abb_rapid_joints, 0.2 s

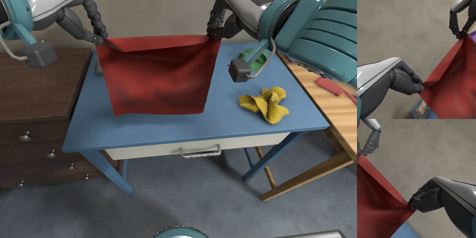R joints 76 42 -48 142 24 -88 59, 519 -117 1090, 62 17 -77, 74 20 64, 0, tips 15 42 124, 23 49 125, 4 50 126. L joints 147 51 -119 134 44 -48 86, 523 116 1092, 47 -20 -86, -78 35 -51, 0, tips 14 -36 126, 21 -50 125, 4 -51 126. Torso joints 219. Base. Head -6 54. Camera 178 -7 1263, 58 -6 -81, -10 -99 0
T_ROB_R: MoveAbsJ [76.1,42.1,-47.6,141.9,23.8,-87.5,58.9], vmax, fine, tool0;
T_ROB_R: g_MoveTo 0.0;
T_ROB_R: Set_thumb [14.5,42.1,124.4];
T_ROB_R: Set_index [22.9,48.9,125.2];
T_ROB_R: Set_middle [3.5,49.9,126.2];
T_ROB_L: MoveAbsJ [146.7,51.3,-119.2,134.3,43.8,-48.1,85.9], vmax, fine, tool0;
T_ROB_L: g_MoveTo 0.0;
T_ROB_L: Set_thumb [13.9,-36.1,125.6];
T_ROB_L: Set_index [20.5,-50.0,125.5];
T_ROB_L: Set_middle [4.3,-51.5,125.9];
Set_torso [219.4];
Set_base [0.0,0.0,0.0];
Set_head [-5.8,54.3];

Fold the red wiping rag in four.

T_ROB_R: MoveAbsJ [76.2,42.1,-47.5,142.0,23.9,-87.7,58.8], vmax, fine, tool0;
T_ROB_R: g_MoveTo 0.5;
T_ROB_R: Set_thumb [16.4,59.1,117.6];
T_ROB_R: Set_index [19.8,36.9,119.9];
T_ROB_R: Set_middle [4.8,44.0,123.0];
T_ROB_L: MoveAbsJ [146.9,51.4,-119.3,134.4,43.9,-48.1,85.8], vmax, fine, tool0;
T_ROB_L: Set_thumb [16.8,-56.9,118.5];
T_ROB_L: Set_index [19.8,-39.3,121.0];
T_ROB_L: Set_middle [4.6,-46.2,123.1];
Set_base [1.4,-0.8,0.0];
